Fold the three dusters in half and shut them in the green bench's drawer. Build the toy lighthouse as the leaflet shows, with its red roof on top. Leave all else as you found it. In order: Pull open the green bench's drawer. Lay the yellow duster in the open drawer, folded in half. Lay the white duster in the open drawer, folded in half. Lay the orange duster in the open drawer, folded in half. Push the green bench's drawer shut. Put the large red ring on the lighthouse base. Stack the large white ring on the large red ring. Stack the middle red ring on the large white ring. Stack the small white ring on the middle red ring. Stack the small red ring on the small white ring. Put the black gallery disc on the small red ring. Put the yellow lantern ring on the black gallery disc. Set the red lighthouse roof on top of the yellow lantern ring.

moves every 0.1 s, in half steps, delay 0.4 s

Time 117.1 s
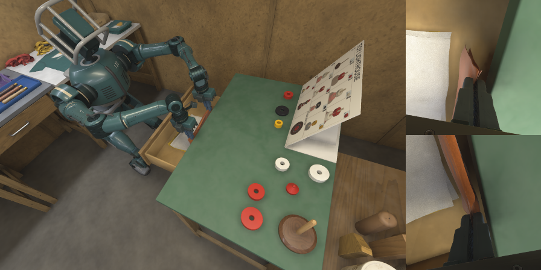C553 R464681382515599492587483455003e383629365 L487681426515598492587483455003e450629500

R475524513502500504500 L476522515502500504500
R475524513503500505500 L476522515503500505500
R473524514501500506500 L473522514
R472522512500500504500 L473524514504500503500
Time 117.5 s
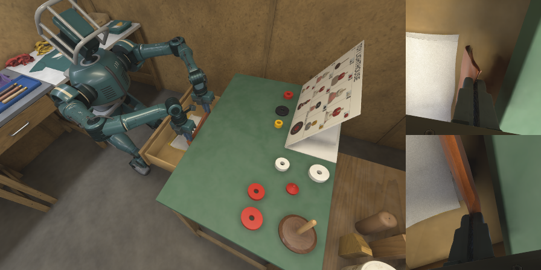C553 R461687383514599493588485455003e382631363 L484687428514599493588485454003e451631502

R472522512502500504500 L473522514505500504500
R475522513503500505500 L473522514503500505500
R473522514503500505500 L474520515503498505500
R473520514502500504500 L474520515
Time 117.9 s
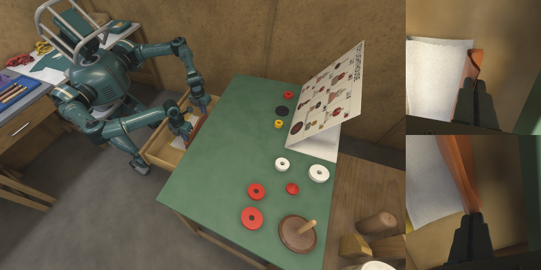C553 R456692386511599495588488454003e380633361 L479692430511599494588488454003e451633506

R475518513502500504500 L475518513502500504500
R477516512503500505500 L475518513503500505500
R477516512503500505500 L478516514503500505500e500498509
R476516510502500504500 L477516512502500504500
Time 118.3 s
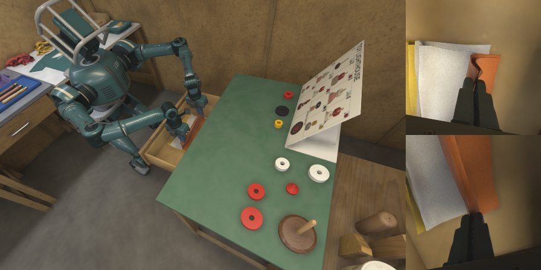C553 R450697389507600496589492454003e378635359 L473697434507600496589492454003e452635508

R477516512502500504500 L479514511502500504500
R479514511502500504500 L480514513
R480514510502500504500 L483514511502500504500
R483512506 L482512509502500504500
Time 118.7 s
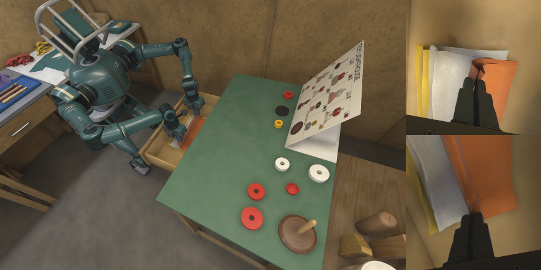C553 R445701392504600498589495454003e377637357 L467701436504600498589495454003e452636511

R485512506500500504500 L484512508
R486510507 L487510509501500502500
R488510506 L488510508
R493506504501500502500 L493506504501500502500
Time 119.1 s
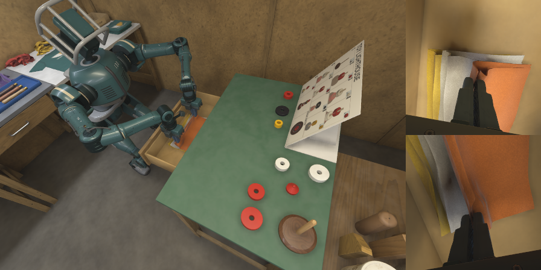C553 R441703394502600499589497454003e375638356 L464703438503600499589497454003e452637513

hold
hold
hold
hold
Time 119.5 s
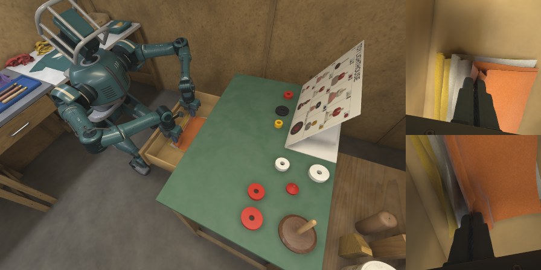C553 R438706396500600499589499454003e375639355 L460706440501600499589499454003e452638514

hold
R493498504 L493498504
R487498505 L488496506
R485496506 L487496509
R486496507 L488496508
R491498505500500500500 L492498506
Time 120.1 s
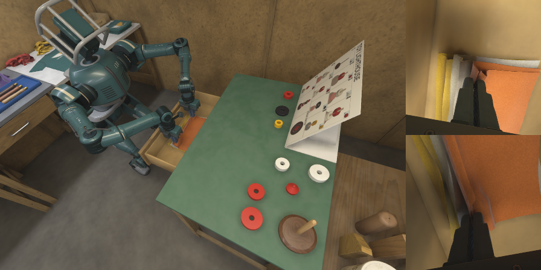C553 R437706396500600500589500454003e375639355 L460706440500600500589500454003e452638514

hold
hold
hold
R500500500500500500519 L500500500500500500519
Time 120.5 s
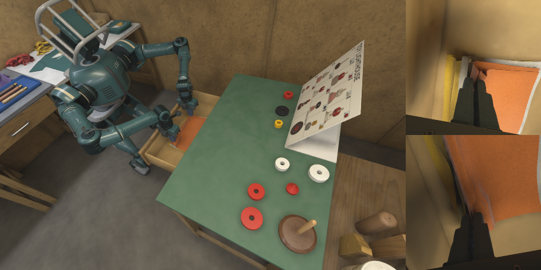C553 R434706398500600500589500454003e374639354 L457706442500600500589500454003e452638516

hold
hold
hold
hold
hold
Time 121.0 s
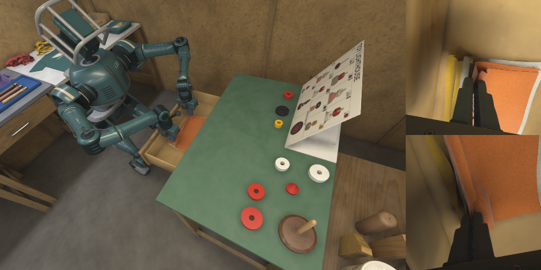C553 R434705398500600500589500454005e373639354 L457705442500600500589500454009e452638516

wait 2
R500482500e500482500 L500482500e500502500
R500462500e498482501 L500462500e500480500
R500444500e497468499 L500446500500500500500e498464501
R497436499e495464498 L500436500
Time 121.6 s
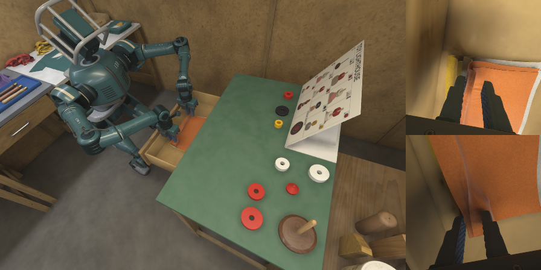C553 R434705398500600500589500454022e374639354 L457705442500600500589500454022e452638516

R500424500e496460500 L500426500
R500426500 L500426500
R502428499 L500428500
R500432500 L500432500
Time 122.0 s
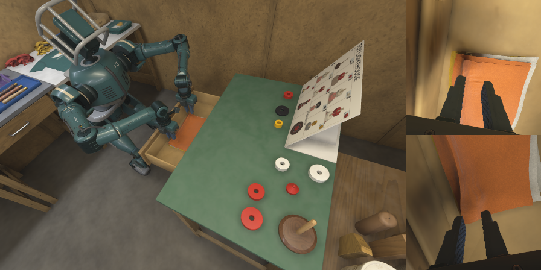C553 R434697398500600500589500454022e373635354 L457697442500600500589500454022e452634516

R500442500 L500442500
R500454500 L500454500
R500474500 L502474499
L500492500
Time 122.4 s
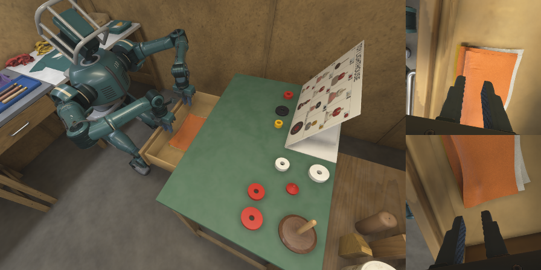C553 R434681397500600500589500454022e372627354 L457681442500600500589500454022e451627517

hold
hold
R498498492501506497540 L492500497499500498512
R495496482502512495540 L482502496498500496500
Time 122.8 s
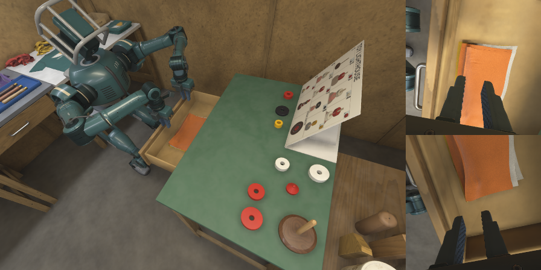C553 R434673398500600500589500454022e372623354 L457673442500600500589500454022e450623517

R493494474503514489540 L473500496497500495500
R494496471503516489540 L470500495497500495500
R493494470503518489540 L470502493496500493500
R492494468503520487540 L468502494496500493500
R491492464504520487534 L463500494496500493500
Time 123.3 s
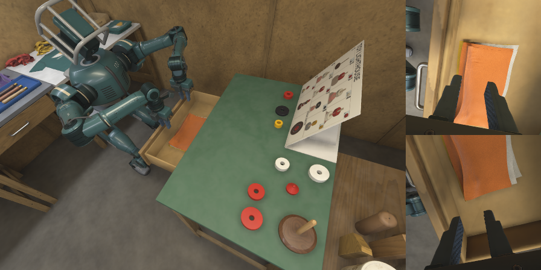C553 R433673396502600500587499451033e370623353 L455674442501600499589499454034e450623517

R490492463506522486500 L461500493496500493500e497486495
R490492458506524486500 L458502492495500491500
R489492456503526485500 L456502493495500491500
R491490455505526484500 L455502492495500491500
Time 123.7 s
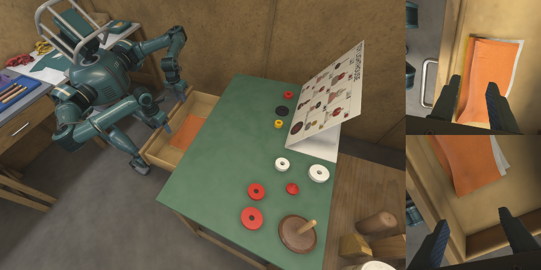C553 R432672390509600502581494441064e363623348 L449674441506600497589494454034e450622517

R490490454505526484500 L455502492495500491500
R489490452505528484500 L452502491495500491500
R488490450504528482500 L452502491495500489500
R487488448506528481500 L455506492495500489500
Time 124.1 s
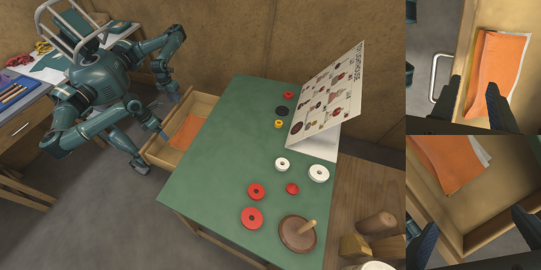C553 R430670381522598503567487427094e353625342 L439674439512599494588486455034e450620516

R487490448506530481500 L461512493495500489500
R489488447506530481500 L470520495494500488500
R488488446506530481500 L478526496492502484500
R488488446506530481500 L479530495489502483500e497498477
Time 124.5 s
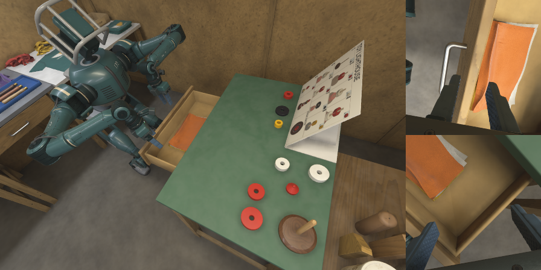C553 R428668372533594502551484416094e341627338 L431674437519598491587479455034e449618511

R486488446504530482500e449504497 L482532496489500483500e495498473
R486488446504528482500 L486532498492500484500
R487488448506528481500 L487530497492500484500
R487490448507528483500 L487530497492500484500
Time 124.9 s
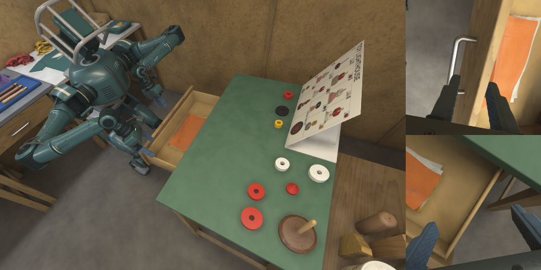C553 R425665360547588496527482405094e330629335 L423678436529595485584467457034e448617506

R488488450505528484500 L487530497492500484500
R486488451505526484500 L489530497493500486500
R487490453505526484500 L492530497493500486500
R488492455503524485500 L495528498493500486500
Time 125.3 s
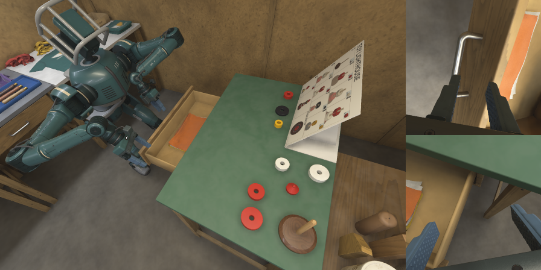C553 R422663348557581489504484401094e319631335 L420685435540589479579454459034e448618499

R490490458503524485500 L498528501494500488500
R489490461504522487500 L500526500494500488500
R490492463503520487500 L502524499494500488500
R489494465503518487500 L502522499495500489500
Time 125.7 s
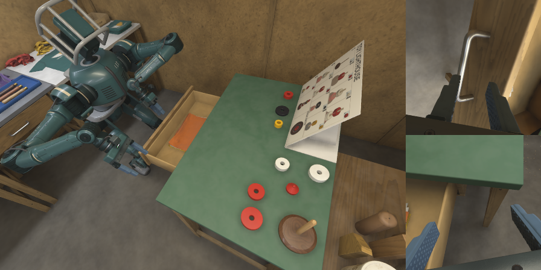C553 R420661339563576482485489402094e312633335 L418691434549583475574445462034e446621491

R491492469503518489500 L500520500495500491500
R492492471503516492500 L500518500495500491500
R492494475503514492500 L500516500496500493500
R494496485
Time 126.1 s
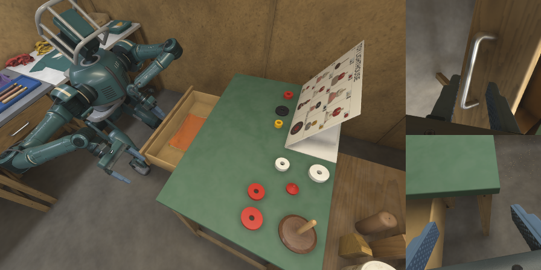C553 R417659330567570473468494405094e307635336 L417696434557577471568436465034e445625485

L500502500499500498500
hold
hold
L511512495
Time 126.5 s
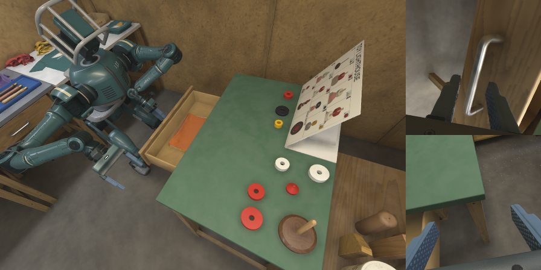C553 R415657324568565466456499410094e304636336 L417701434562572468564430467034e444628481

L521522489
L527524486
L523520488e503502505
L514514493
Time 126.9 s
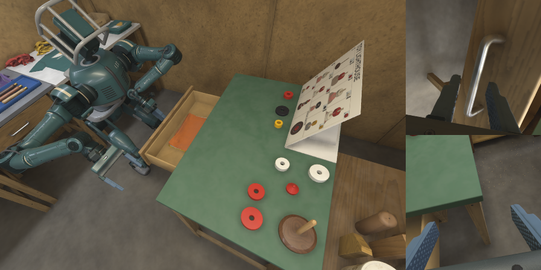C553 R415657323568564465454500411094e304636336 L417701434563571468563429468034e444629480

hold
hold
hold
L500500500500500500493
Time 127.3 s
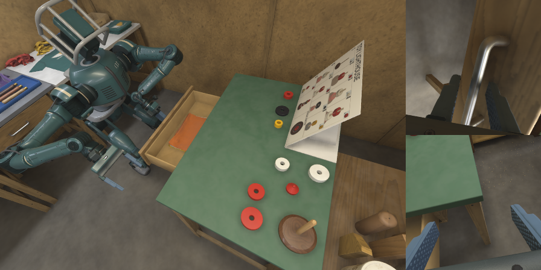C553 R415657323568564465454500411094e304635336 L422706432563571468563429468034e445630482

hold
L500500500500500500493
L500500500500500500493
L500500500500500500493
L500500500500500500493
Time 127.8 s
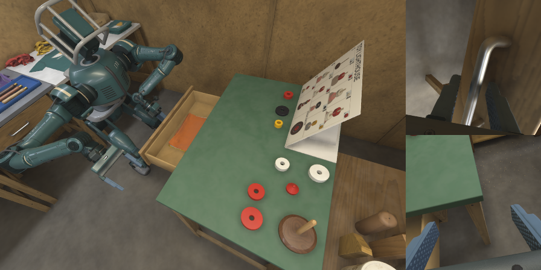C553 R415657323568564465454500411094e304635336 L423706431563571468563429468031e445630482

L500500500500500500493
L500500500500500500495
hold
hold
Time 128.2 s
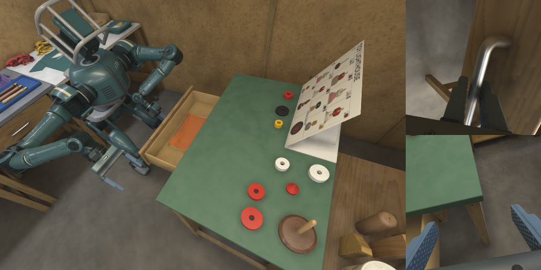C553 R415657323568564465454500411094e304635336 L423706431563571468563429468017e445630482

L499500503502502499496
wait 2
R500500500 L507500496
L514500493
L521500489
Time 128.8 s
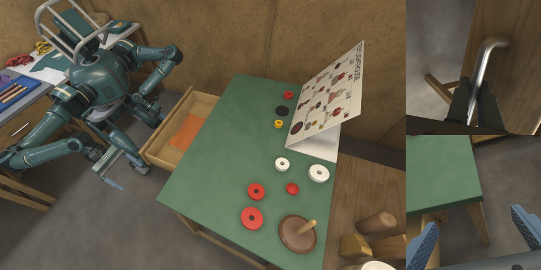C553 R415657323568564465454500411094e304635336 L423706431563571468563429468012e445630482

L527500486
L528500485
L530500484
L532500484
L534502483
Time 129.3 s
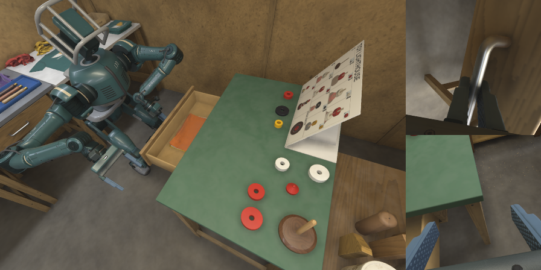C553 R415657323568564465454500411094e304635336 L425706430563571468563429468012e445630483

L536502482
L537502481e502490508
L539502480e502488508
L541502479
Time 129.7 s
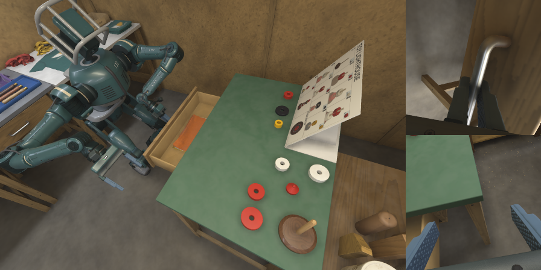C553 R415657323568564465454500411094e304635336 L430706428563571468563429468012e446629486

L541502479
L543502478
L543502478
L543502478
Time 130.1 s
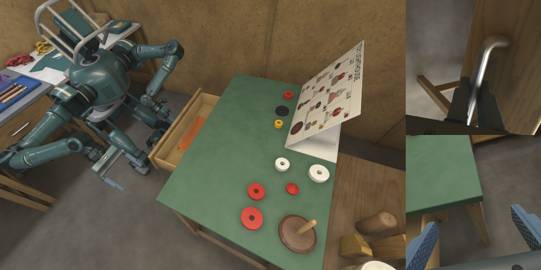C553 R415657323568564465454500411094e304635336 L436706424563571468563429468012e447627488

L543502478
L543502478
L543502478e498496496
L540502477
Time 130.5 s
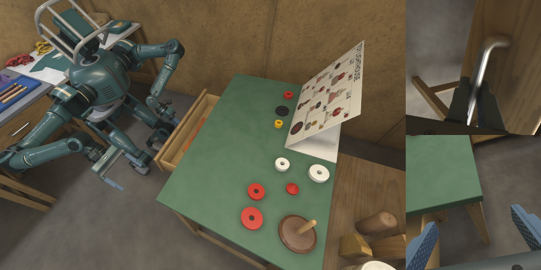C553 R415657323568564465454500411094e304635336 L446706420563571468563429468012e447627489

L540502477
L538502478
L536502479
L535502480
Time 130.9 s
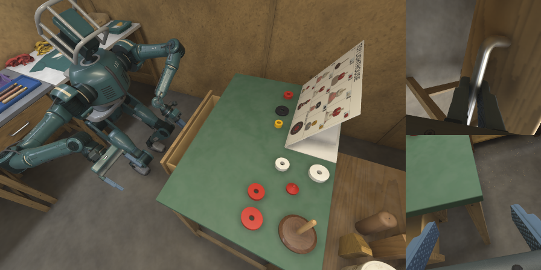C553 R415657323568564465454500411094e304635336 L454706416563571468563429468012e447627490

L535502480
L533502481
L531502482
L528502484
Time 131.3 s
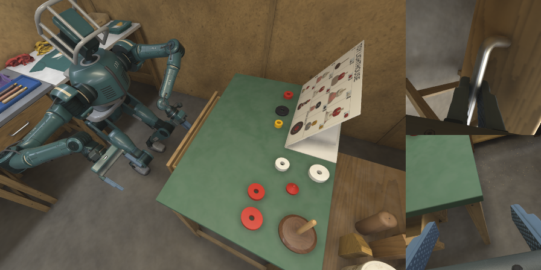C553 R415657323568564465454500411094e304635336 L462706412563571468563429468012e447628490

L526502485e496502488
L524502485e496502488
L520502487e497504490
L517502489e498504492
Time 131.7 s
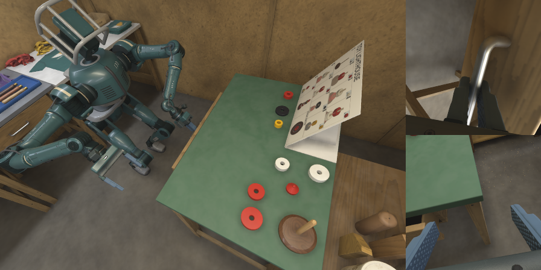C553 R415657323568564465454500411094e304635336 L469706408563571468563429468012e447629489

L512502492
hold
hold
hold
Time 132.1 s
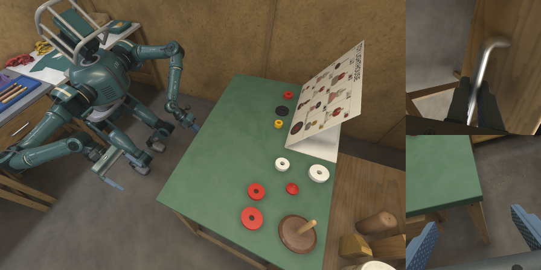C553 R415657323568564465454500411094e304636336 L473706406563571468563429468012e447629487

L501502497
L504502495
L506502495
L508502494
L508502494
L508502494
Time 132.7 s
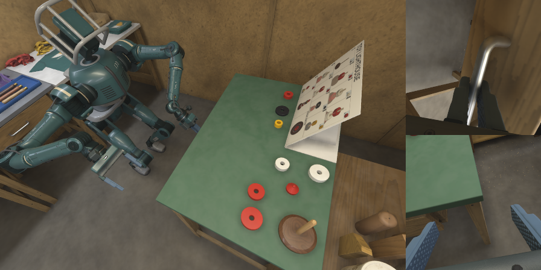C553 R415657323568564465454500411094e304635336 L475706405563571468563429468012e447629487

L508502494
L508502494
L506502495
L504502495
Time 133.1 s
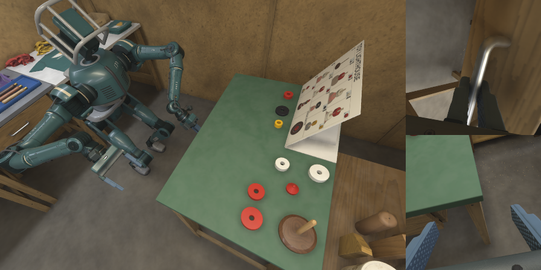C553 R415657323568564465454500411094e304635336 L476706404563571468563429468012e446630487

hold
hold
L501502497500502500520
L499502498
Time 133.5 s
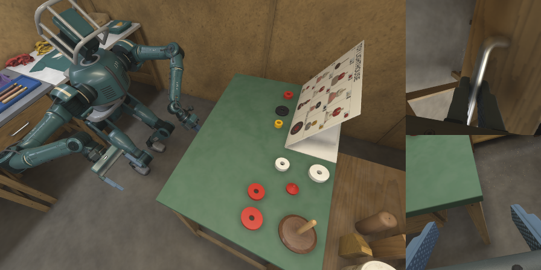C553 R415657323568564465454500411094e304635336 L478706404563571468563429468012e446630486

hold
hold
hold
hold
L500500500
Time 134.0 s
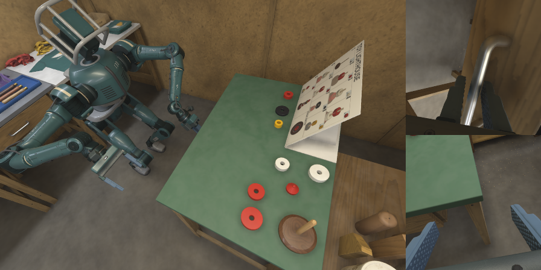C553 R415657323568564465454500411094e304635336 L478706403563571468563429468022e446630486

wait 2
L489488505
L478474514
L474466520
L476466528
L477466534505500504500
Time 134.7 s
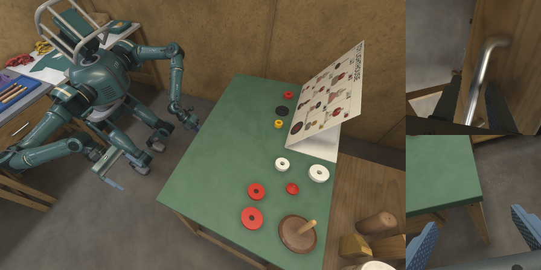C553 R415657323568564465454500411094e304635336 L477706403563571467563429468032e446630486

L476464541507500510500e500458536
L478464549506500512500e500456545
L481462559507500514500
L484462565508498516500
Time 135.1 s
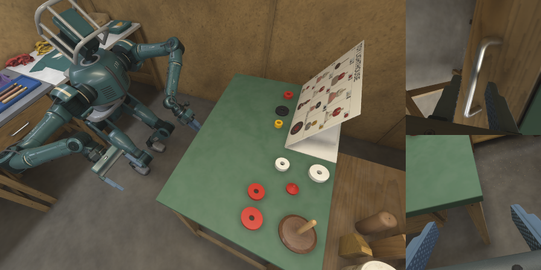C553 R415657323568564465454500411094e304635336 L472699408563571467563429468032e447625490

L484460569508498516500
L484460574508500516500
L482460579509500518500
L479464583511500517500
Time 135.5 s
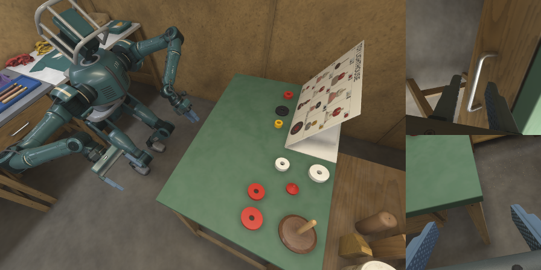C553 R415657323568564465454500411094e304635336 L468692418557577470568436465032e447617500

L476468584511500517500e483480581
L475472587509500518500e479486585
L475474592509500518500e475494587
L473476592509500518500
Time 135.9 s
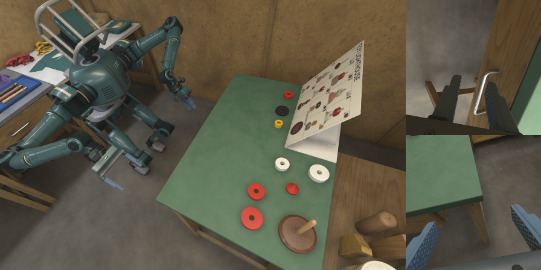C553 R415657323568564465454500411094e304635336 L464683435546585476576448461032e446610516

L472478593510500515500
L471478593510498515500
L472478591509498518500
L473478588509500518500
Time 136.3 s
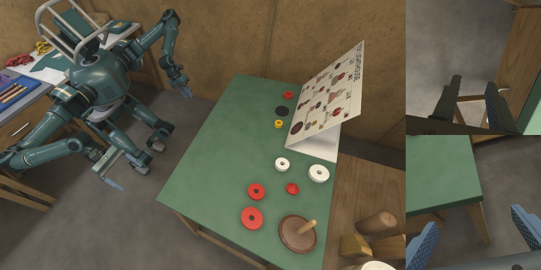C553 R415657323568564465454500411094e304636336 L458677454535592481581460458032e442608534

L472478586510500515500
L474478585509500513500
L477478582509500513500e460534559
L478480576507500514500e460530550
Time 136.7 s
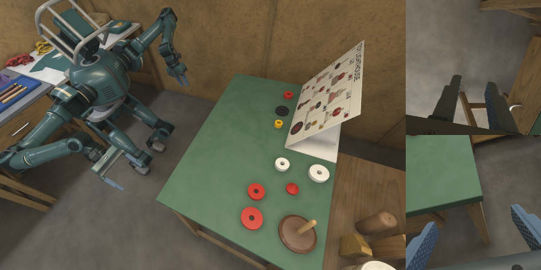C553 R415657323568564465454500411094e304636336 L452672473524596487585472456032e435611553

L479482574507500514500e463532542
L479482569509498513500e470540538
L482484565508498512500e472540533
L482486561508500512500
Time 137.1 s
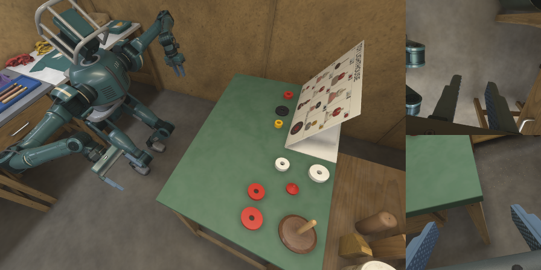C553 R415657323568564465454500411094e304635336 L447667490515599492587483454032e427619567

L484484556505500511500
L487486549506500508500
L490488541505500506500
L492494524503500505500
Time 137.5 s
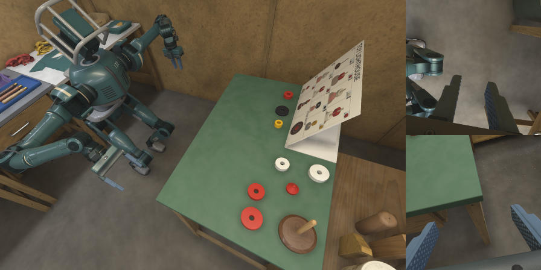C553 R415657323568564465454500411094e304635336 L442664504506600496589493454032e420627575

L497498508502498504500
L501500502
hold
B501500500
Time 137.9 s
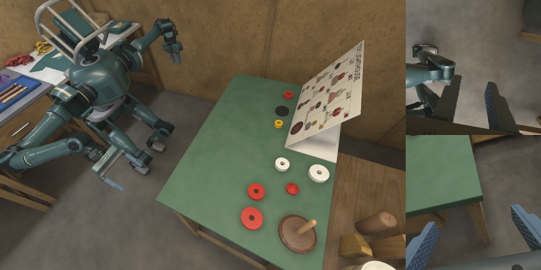C553 R415657323568564465454500411094e304635336 L439661514501600500589499454032e415633579

B505501500
B513502500
B524504500
B534506500
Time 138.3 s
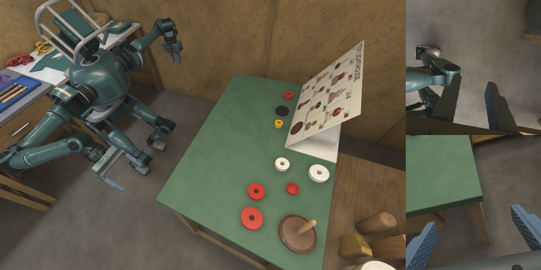C553 R415657323568564465454500411094e304635336 L439661514500600500589500454032e415634579

B542507500
B550508500
B556510500
B562511500
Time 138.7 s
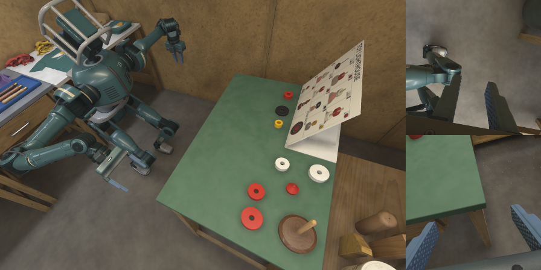C553 R420657321568564465454500411094e309635335 L444661513500600500589500454032e420634578

B566512500
B569512500
B569512501
B569512501
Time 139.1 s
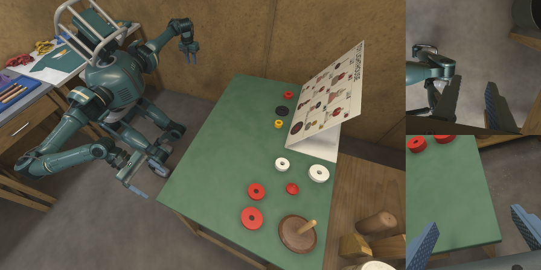C553 R443657314568564465454500411094e328635328 L467661506500600500589500454032e439634572

B567511500
B564511500
B560510500
B554510500
